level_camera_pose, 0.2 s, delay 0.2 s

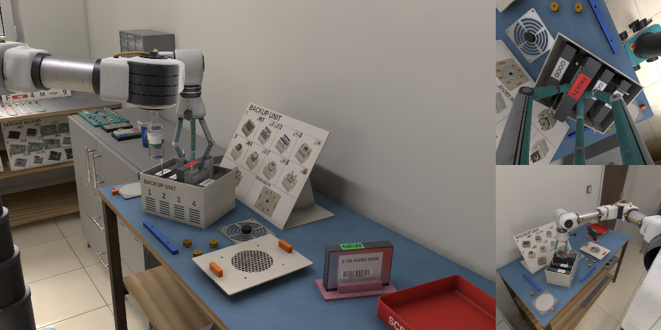R -156 492 1337, 0 100 0, -87 0 49, 16, tips 0 -24 198, -1 9 198, -7 9 196. Base. Camera 1463, 0 35 94, 100 -1 0
R461623584500600500413500549016t500500500i500500500m500500500 B500500500

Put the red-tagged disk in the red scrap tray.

R461601584500600500413500549051t500540483i460468469m536475477
